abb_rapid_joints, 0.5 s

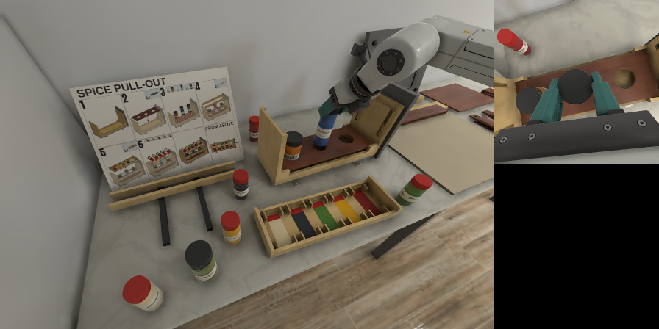R joints 72 89 -86 88 -104 62 23, 915 -233 195, 56 -4 -83, -7 -100 0, 43. Torso joints 378. Base. Head -20 46. Camera 518 167 501, 65 -24 -72, -34 -94 0
MoveAbsJ [71.9,88.8,-86.2,88.3,-104.1,61.7,23.0], vmax, fine, tool0;
g_MoveTo 43.2;
Set_torso [378.5];
Set_base [0.0,0.0,0.0];
Set_head [-20.0,46.0];

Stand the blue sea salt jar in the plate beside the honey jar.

MoveAbsJ [72.0,88.1,-86.8,88.4,-104.8,61.1,23.0], vmax, fine, tool0;
g_MoveTo 33.2;
Set_base [0.1,0.0,0.0];
